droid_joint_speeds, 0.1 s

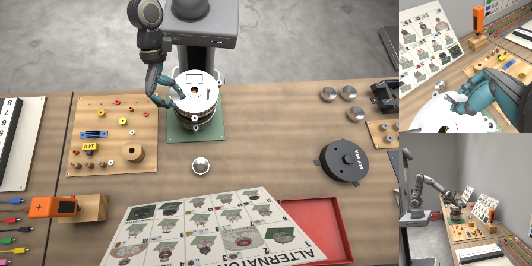R joints 5 8 -5 120 45 22 22, 517 6 169, 28 69 -67, 62 -66 -42, 23, tips 14 10 105, 18 43 105, 4 48 105. Torso joints 571. Base. Camera 784 94 674, -35 -2 -94, -9 100 1

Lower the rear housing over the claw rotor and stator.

[0.00, 0.01, 0.00, -0.01, 0.01, 0.00, -0.02, 0.89, 0.000, 0.000, 0.000, 0.000, 0.000, 0.000, 0.000, 0.000, 0.000, 0.000, 0.000, 0.000, 0.00]
